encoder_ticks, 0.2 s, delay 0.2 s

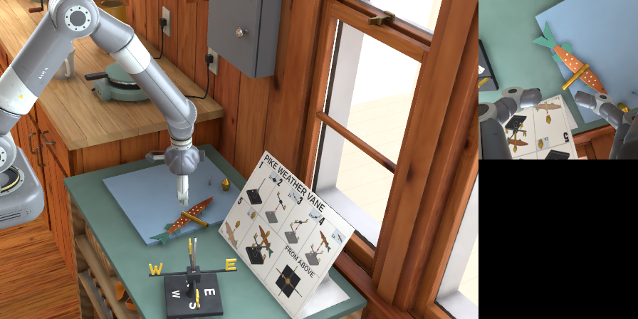R joints 3 31 -5 114 -3 37 -85, 566 -61 909, 6 0 -100, 45 89 3, 46, tips 0 -36 158, 30 125 157, 0 33 160, -30 125 157. Torso joints 787. Base. Camera -104 -1378 1979, 46 71 -54, 86 -51 7
2083,2402,1992,3341,2009,2469,1078,46,0,-36,158,30,125,157,0,33,160,-30,125,157,787,0,0,2048

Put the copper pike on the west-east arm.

2133,2460,2081,3292,1933,2490,856,46,0,-36,158,30,125,157,0,34,160,-30,125,156,787,0,0,2048
